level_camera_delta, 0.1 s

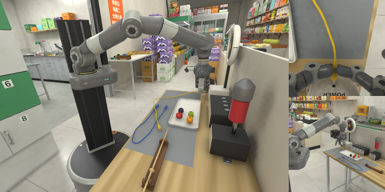R 339 321 795, 5 100 4, 40 -6 92, 3, tips 0 -18 158, 30 95 176, 0 8 161, -30 95 176. Camera 1159, -2 39 92, 100 6 0

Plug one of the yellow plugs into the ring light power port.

R505503495500500499497t500517490i500499500m500474481r500499500
